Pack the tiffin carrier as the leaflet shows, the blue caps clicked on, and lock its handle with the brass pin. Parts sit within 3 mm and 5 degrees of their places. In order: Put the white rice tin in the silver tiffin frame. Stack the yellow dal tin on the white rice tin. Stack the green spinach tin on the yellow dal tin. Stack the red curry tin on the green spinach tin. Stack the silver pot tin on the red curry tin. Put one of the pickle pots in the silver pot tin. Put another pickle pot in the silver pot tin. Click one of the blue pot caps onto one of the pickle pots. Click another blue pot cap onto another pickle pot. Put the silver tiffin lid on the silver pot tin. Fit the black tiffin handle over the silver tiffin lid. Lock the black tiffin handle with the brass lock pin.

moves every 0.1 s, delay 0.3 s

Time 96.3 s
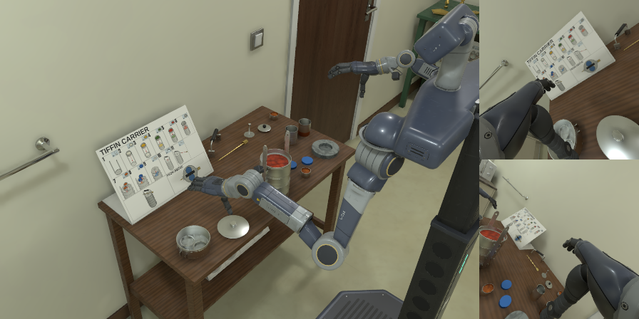C538 R606727646450586506414450512096t515472614i522621614m504621616r487622612l472615594e721720613 L477777536484598513577521440096t515529613i522378614m504377615r487377611l471381590e564753466

L482528485494498493500
L493522494496499496500
L500512498
L501503499
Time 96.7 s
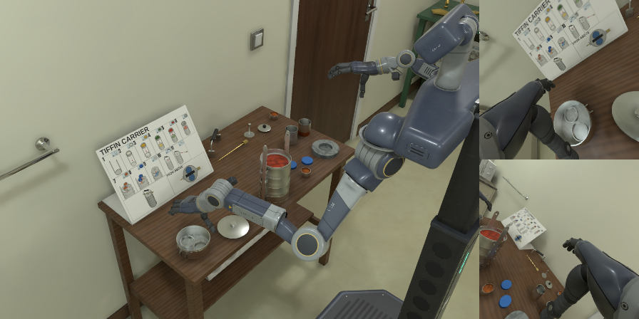C538 R606727646450586506414450512096t515472614i522621614m504621616r487622612l472615594e721720613 L465789526499600501581501441096t515529613i522378614m504377615r487377611l471381590e551744466

hold
hold
hold
hold
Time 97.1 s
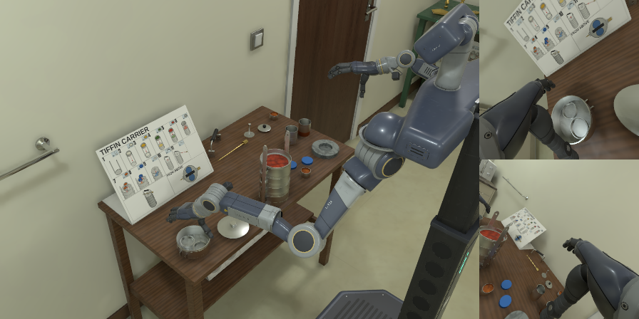C538 R606727646450586506414450512096t515472614i522621614m504621616r487622612l472615594e721720613 L465793525500600500581500441096t515529613i522378614m504377615r487377611l471381590e551744467

L501499500
L502499501
hold
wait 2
L501510499
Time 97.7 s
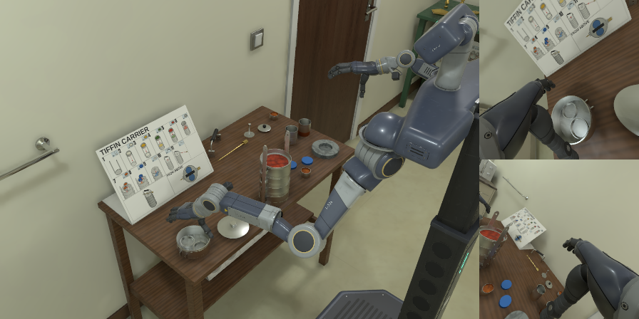C538 R606727646450586506414450512096t515472614i522621614m504621616r487622612l472615594e721720613 L465793526500600500581500441096t515529613i522378614m504377615r487377611l471381590e551745467

L501521499
L501527499501499500500
L500527499
L501521499e500501503
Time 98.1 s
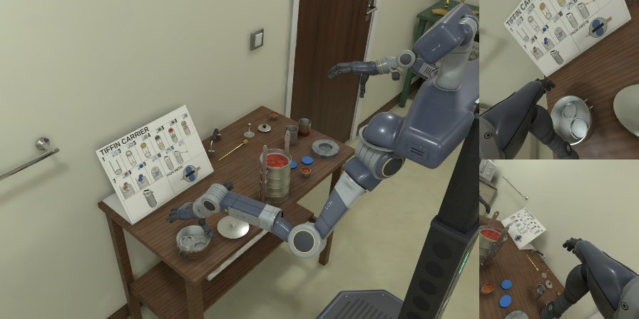C538 R606727646450586506414450512096t515472614i522621614m504621616r487622612l472615594e721720613 L466796526500600500581499441096t515529613i522378614m504377615r487377611l471381590e552746468

L501514499
L500506499
hold
hold
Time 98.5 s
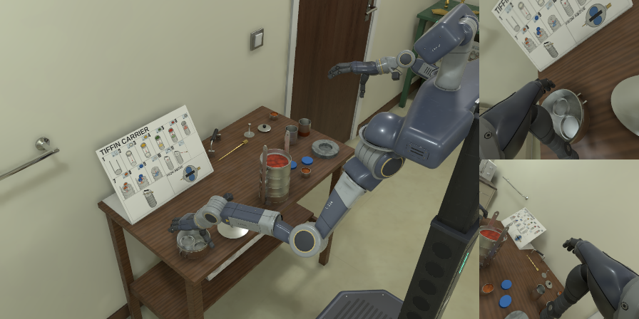C538 R606727646450586506414450512096t515472614i522621614m504621616r487622612l472615594e721720613 L466807525501600500581500442096t515529613i522378614m504377615r487377611l471381590e552747470

L501499499t500495502i500505503m500504503r500506504l500501502
Lt500495503i500505504m500505504l500502502
Li500505504m500505504r500506504l501503503
Lt500499500i500505503m500505503r500505503l501503503
Lt500499500i500506503m500506503r500505503l500504503
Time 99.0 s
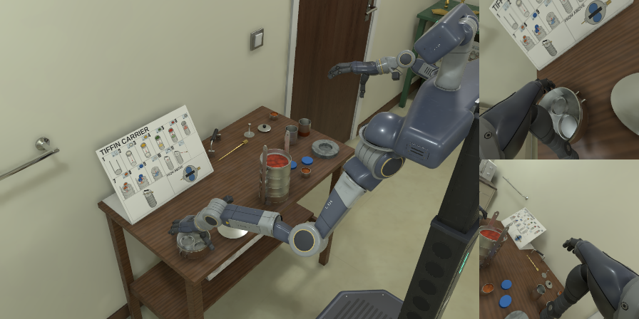C538 R606727646450586506414450512096t515472614i522621614m504621616r487622612l472615594e721720613 L465808525500600500581500442096t515527614i521381616m504379616r487380614l471382591e552747470

Lt500498501i500506503m500505503r500505503l500504504
Lt500497503i500499500m500505503r500505503l500504504
Lt500496503m500504503r500505503l500504503
Lt500496503m500505503r500505502l500504503
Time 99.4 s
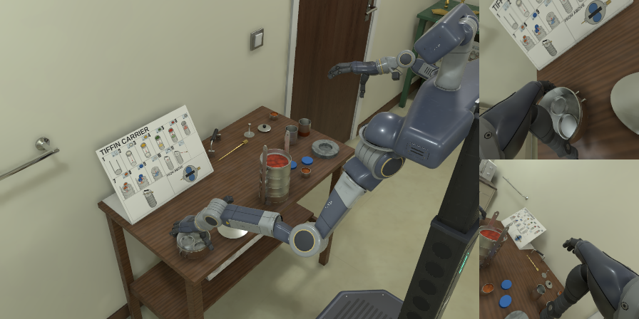C538 R606727646450586506414450512096t515472614i522621614m504621616r487622612l472615594e721720613 L465808525500600500581500442096t515524616i521387620m504386621r487387618l472387595e552747470

Lt500501499m500505502r500505501l500507505
Lt500496501i500504502m500502500r500502501l500503502
Lt500486504i499509503m500504500
Lt500476506i499513504m500506500
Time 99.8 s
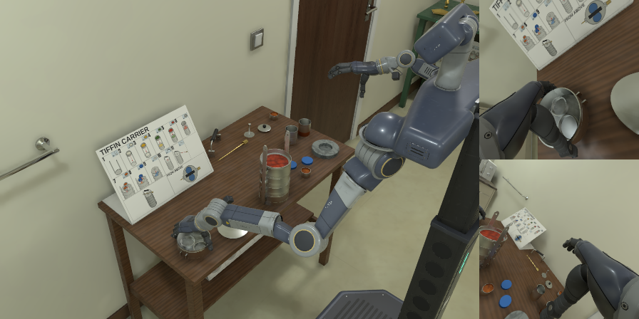C538 R606727646450586506414450512096t515472614i522621614m504621616r487622612l472615594e721720613 L465808525500600500581500442096t515522619i521385619m504390624r488393621l472393601e552747470

Lt500478505i499513504m500509501
Lt498482504m500512502r500505501
Lr500507502
Li500514504
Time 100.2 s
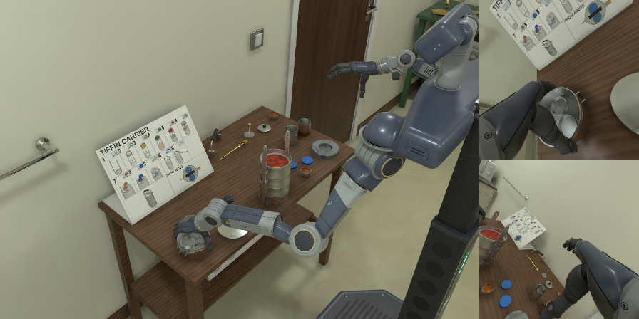C538 R606727646450586506414450512096t515472614i522621614m504621616r487622612l472615594e721720613 L466808525500600500581500442096t516515621i521388620m504389623r487393622l472396603e552747470

Lt497482503r501505501
hold
L501498500
L501489500
L501477500
L503462502500501501500t496484503r501507502
L507452506500502500500
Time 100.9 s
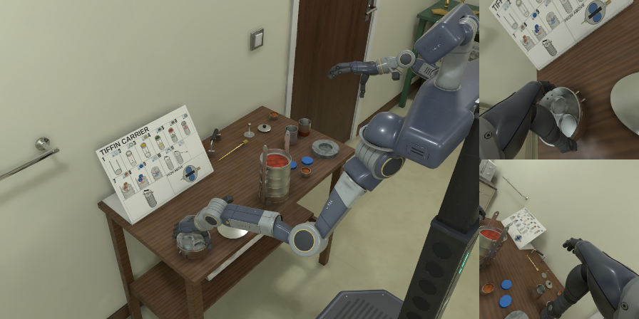C538 R606727646450586506414450512096t515472614i522621614m504621616r487622612l472615594e721720613 L466807526501600500581499442096t516515621i521389620m504389624r487393621l472396602e552747470

L511448509500502500500e493490491
L513448510500502500500e491489492
L514449511500503500500e489488495
L513449511e487486497
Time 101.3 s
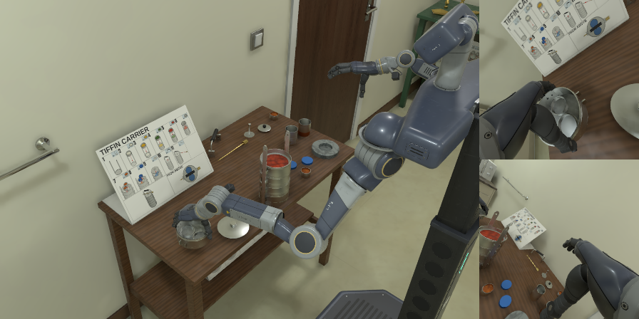C538 R606727646450586506414450512096t515472614i522621614m504621616r487622612l472615594e721720613 L467790527500600500580500441096t516515621i521389620m504389624r487393622l472396602e551744466

L513449511500503499500e484483498
L514449512500503499500t495484503m501513502e482481499
L514448512500503500500e482480501
L515449512500503500500e481478503
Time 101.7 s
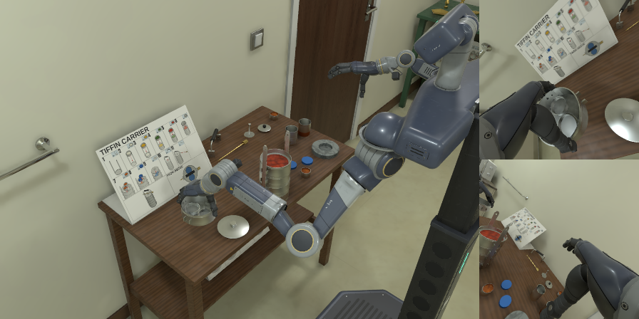C538 R606727646450586506414450512096t515472614i522621614m504621616r487622612l472615594e721720613 L473767532499600500578500438096t516515621i521389620m504389624r487393622l472396602e546738464

L519453515500503499500e481478505
L524458520500503499500t497485502e483480509
L529467526500503500500e485485513
L535477531500503500500e488490516
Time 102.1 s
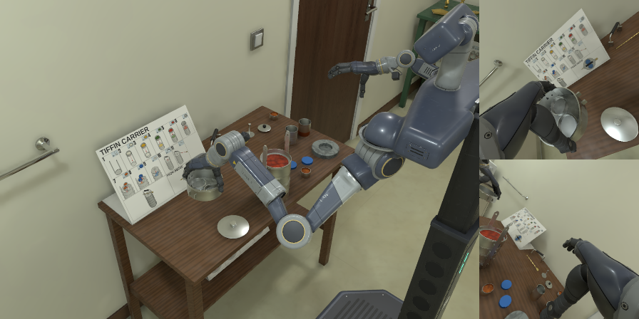C538 R606727646450586506414450512096t515472614i522621614m504621616r487622612l472615594e721720613 L479745538500600500576500434096t514515621i522390620m504389624r487393622l472396602e538729465

L538488533500502500500e490494519
L539495534500502500500e492497521
L541499535500503499500e493499523
L540499535501503499500e493498526
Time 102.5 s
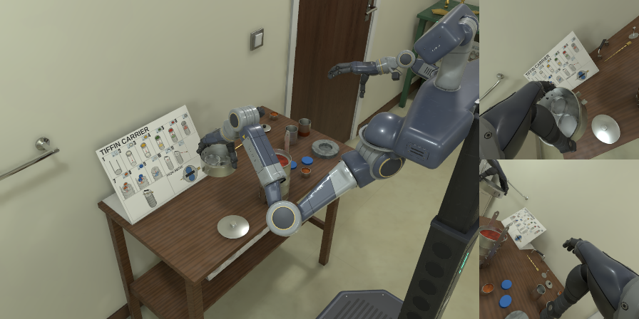C538 R606726646450586506414450512096t515472614i522621614m504621616r487622612l472615594e721720613 L493732550500600500573500431096t515514621i522389620m504389624r487393622l472396602e533724472

L540499534501503500500t497487503r501508502e493496528
L540499534500503500500
L540499534500503500500
L540500534500502500500
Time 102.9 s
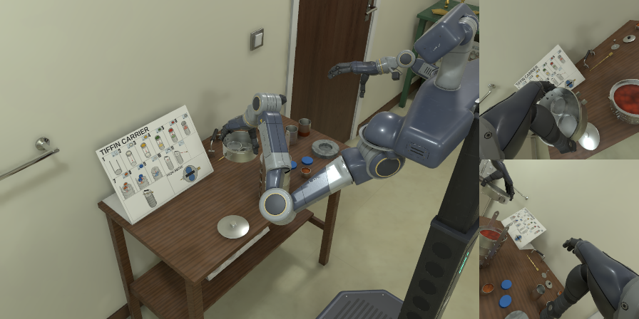C538 R606727646450586506414450512096t515472614i522621614m504621616r487622612l472615594e721720613 L511732566500600500570500429096t515515621i522389620m504389624r487393622l472396602e530723483

L540501534500502500500
L537501532500503500500e501492537
L527503523e502495526
L517506513e503500515
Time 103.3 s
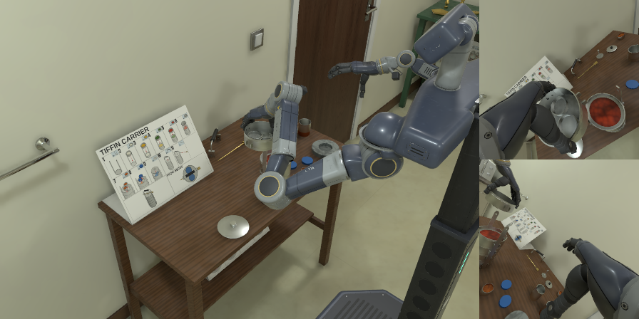C538 R606727647450586506414450512096t515472614i522621614m504621616r487622612l472615594e721720613 L528732582500600500567500426096t515516621i522390621m504390624r488394622l472396602e528722500

L508505505e502502506
hold
hold
Lt498486503
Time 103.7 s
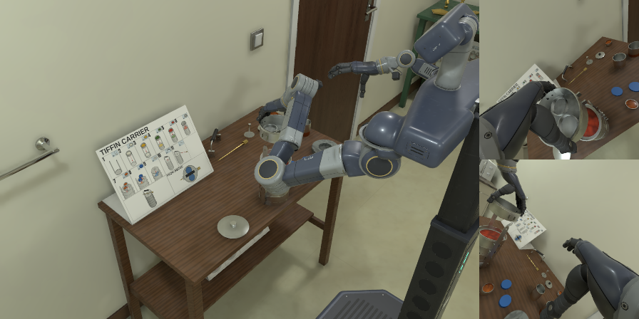C538 R606727647450586506414450512096t515472614i522621614m504621616r487622612l472615594e721720613 L539734592500600500566500424096t515516621i522390621m504390624r488394622l472396602e529720507

hold
hold
L500499498
L500499497
hold
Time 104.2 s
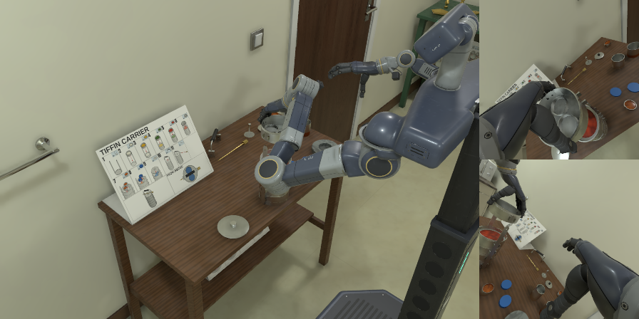C538 R606727647450586506414450512096t515472614i522621614m504621616r487622612l472615594e721720613 L539735592500600500566500424096t515516621i522390621m504390624r488394622l472396602e529721507

hold
hold
L500507499501500500500
L500515499
L500519498
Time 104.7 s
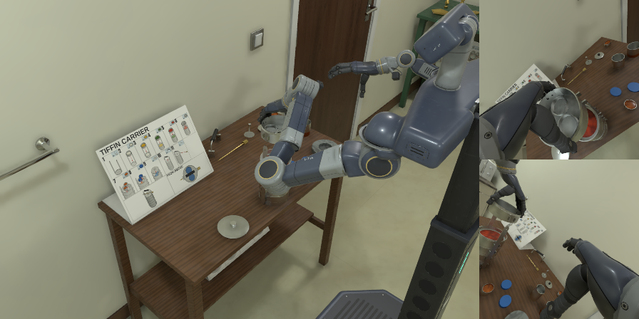C538 R606727647450586506414450512096t515472614i522621614m504621616r487622612l472615594e721720613 L539735591500600500566500424096t515516621i522390621m504390624r488394622l472396602e529721507

L501520499
L501521499
L500522499e504511491
L500526498e505512489
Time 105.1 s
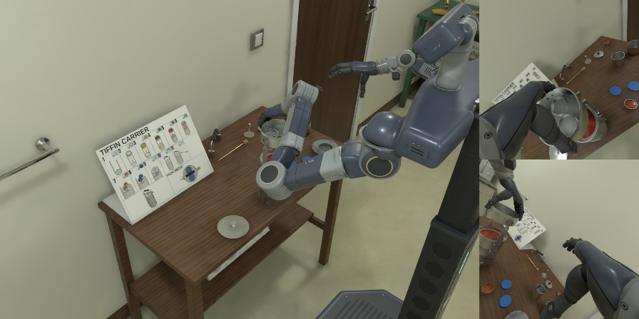C538 R606727647450586506414450512096t515472614i522621614m504621616r487622612l472615594e721720613 L539742591500600501566500424096t515516621i522390621m504390624r488394622l472396602e531726504

L500530498e508515489
L500525498e508513492
L500517499e505508495
L501511499
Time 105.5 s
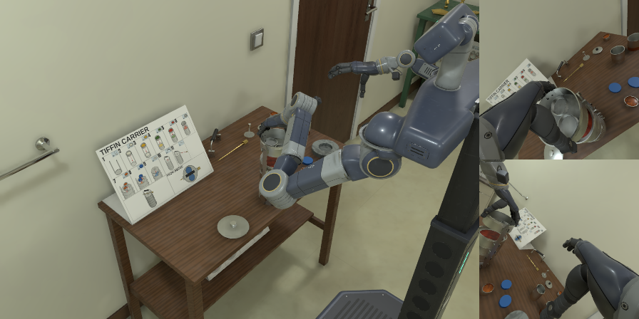C538 R606727647450586506414450512096t515472614i522621614m504621616r487622612l472615594e721720613 L539753591500600501565500424096t515516621i522390621m504390624r488394622l472396602e534732500

L501508499
hold
L500500498
hold
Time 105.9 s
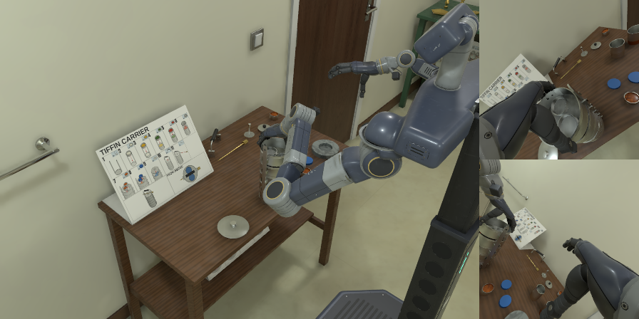C538 R606727647450586506414450512096t515472614i522621614m504621616r487622612l472615594e721720613 L539761591500600501565500424096t515516621i522390621m504390624r488394622l472396602e536735498

hold
L500500499t498489502i500509503m500509501r501506502
Lt499497501i500503502m500503501r500502501
Lt500501500i500499500m500499500r500499500
Lt500503499i500499499m500498499r500498499l500498499
Lt500503498i500498498m500497498r500497498l500496497
Lt499503497i500497497m500496497r500496497
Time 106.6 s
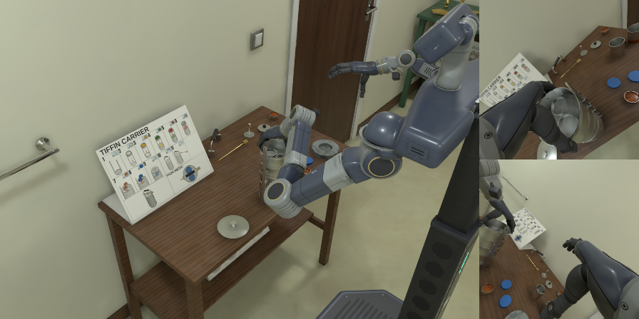C538 R606727647450586506414450512096t515472614i522621614m504621616r487622612l472615594e721720613 L539761591500600500566500424096t516518620i522388620m504389624r487393622l472396602e536735498

Lt501508494i499490493m500491493r500492494l500488490
Lt498507496i499492496r500492494
Li500497499r500490494l499490492
Lt499502499i500501501l499494495
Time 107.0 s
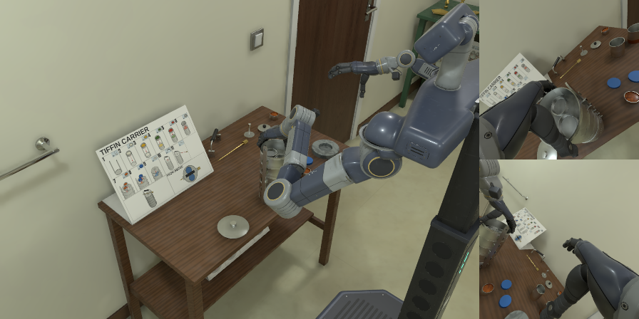C538 R606727647450586506414450512096t515472614i522621614m504621616r487622612l472615594e721720613 L539761591500600501566500424096t516523617i522383616m504383620r487388618l473392600e536735498

L501498499
L501491499
L500481498
L500471498i500499500
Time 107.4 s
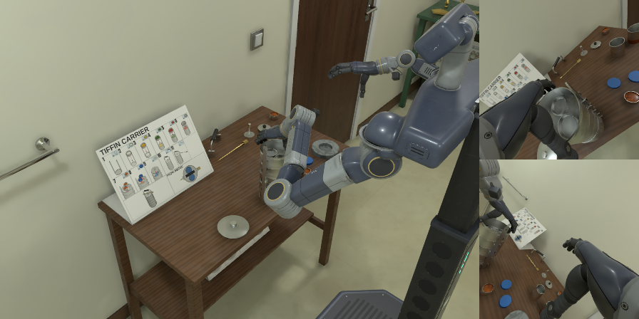C538 R606727647450586506414450512096t515472614i522621614m504621616r487622612l472615594e721720613 L539761591500600501566500424096t515528614i521380615m504378616r487378612l472382592e536735498

L500462499e488480512
L500455499e487475514
L500453499e488474515
L501462499e491478513
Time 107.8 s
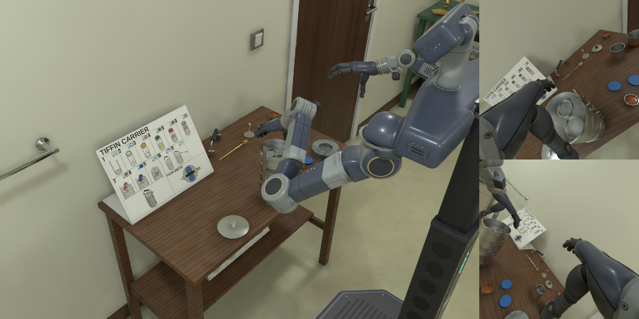C538 R606727647450586506414450512096t515472614i522621614m504621616r487622612l472615594e721720613 L539749591500600501566501424096t515528614i521379615m504378616r487378612l472382591e533729502

L501474499
L500486499
hold
L500499498
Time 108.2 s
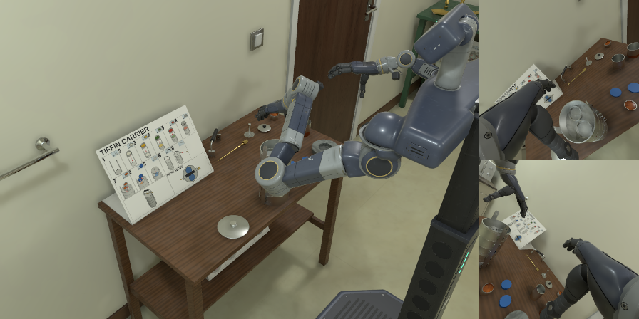C538 R606727647450586506414450512096t515472614i522621614m504621616r487622612l472615594e721720613 L539733591500600501566501425096t515528614i521379615m504378616r487378612l472382591e529720507

hold
hold
B506500500
B516500500
B527500500
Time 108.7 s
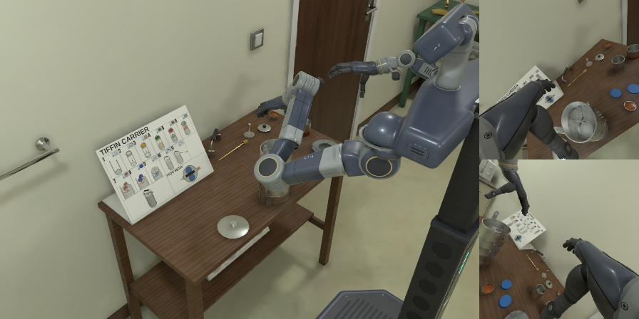C538 R606727647450586506414450512096t515472614i522621614m504621616r487622612l472615594e721720613 L539732591500600501566500424096t515528614i521379615m504378616r487378612l472382591e529719508

B537500500
B544500500
B549499501
L500500499 B550499501
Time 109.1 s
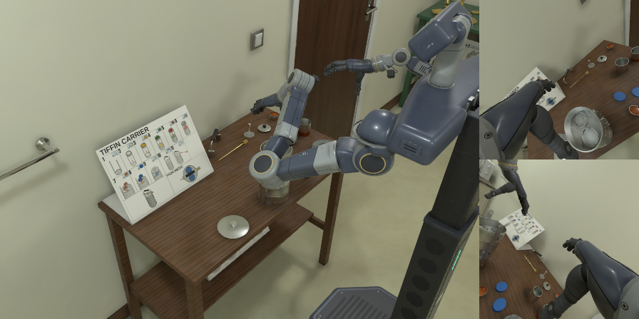C538 R599726653450586507415449512096t515472614i522621614m504621616r487622612l472615594e713720620 L532731598500600501566501424096t515528614i521379615m504378616r487378612l472382591e521719515

B549500500
B544500500
B538500500
B530500500
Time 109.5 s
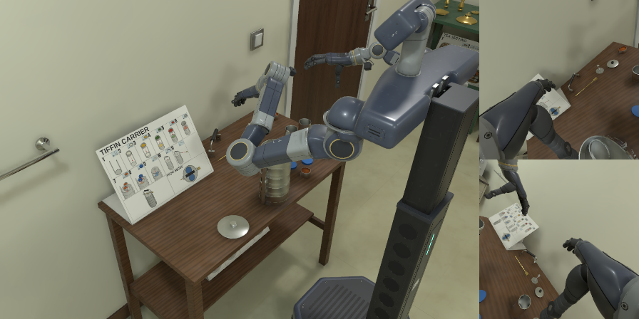C538 R581727669450587506414450512096t515472614i522621614m504621616r487622612l472615594e697720635 L514732614500600500566500425096t515528614i521379615m504378616r487378612l472382591e505719530

B519500500
B508500501
hold
hold
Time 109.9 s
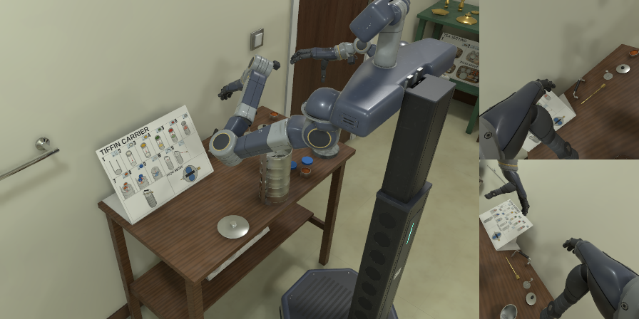C538 R571727679450587506414450512096t515472614i522621614m504621616r487622612l472615594e687720644 L504732623500600500566500425096t515528614i521379615m504378616r487378612l472382591e495719539

hold
hold
hold
hold
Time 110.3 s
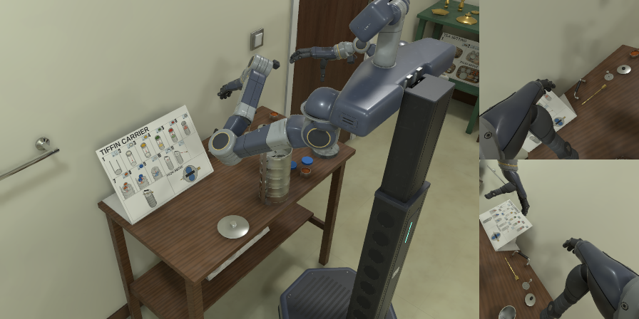C538 R572726678450586506415449512096t515472614i522621614m504621616r487622612l472615594e687720644 L505731622500600501566501425096t515528614i521379615m504378616r487378612l472382591e495719539

hold
hold
R501499498t500501500i499499501
Rt500503503i498496504m500483503r500493503l499502498
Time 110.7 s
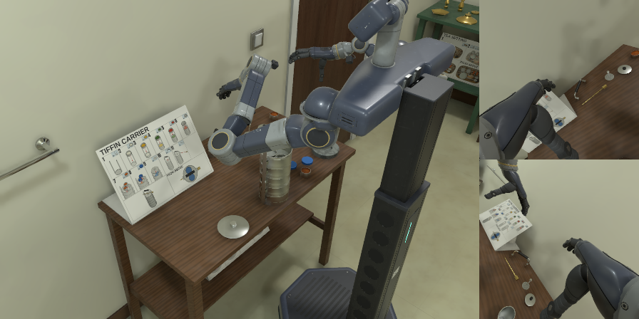C538 R571727679450586506414450512096t515472614i522621614m504621616r487622612l472615594e687720645 L504732623500600501566500425096t515528614i521379615m504378616r487378612l472382591e495719539

Rt500507506i496491507m500449496r500463505l500484509
Rt500511507i495487508m501434476r501428483l504446509
Rt501512506i496488506m502447458r502433458l507428483
Rt500508503i498493503m502475466r504463456l506447459
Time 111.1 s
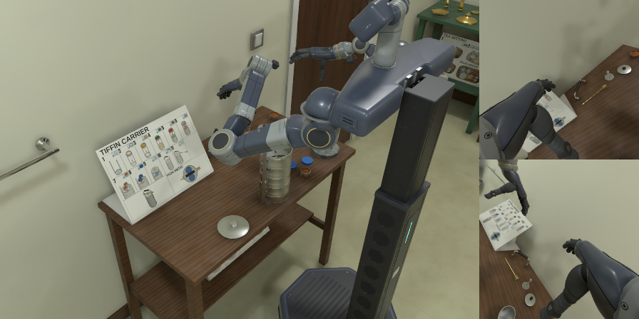C538 R571727678450586506414450512096t515476617i519617618m504597618r487607616l472612597e687720645 L504732623500600501566500425096t515528614i521379615m504378616r487378612l472382591e495719539

Rl504480463
Rm500498495l501498480
Rm500499498r500500498
R498503501501501500500t500513502i500493502r500500495l500500496 L498500494501501500500
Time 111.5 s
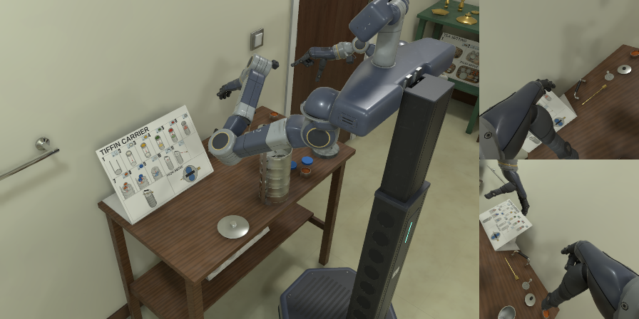C538 R571727678450586506414450512073t515488623i515606624m506544576r490540572l479538567e687720645 L504732623500600501566500425096t515528614i521379615m504378616r487378612l472382591e495719539

R494511507502502499500t500517502i500489502 L495499485502502501500
R490521513504504498500t500515501i500488501 L492498472504504502500
R486530518507506497500t500510500i500489500 L489498458507507503500
R484536521509508496500t500503500i500490500e487504511 L487497449509509504500e513525436
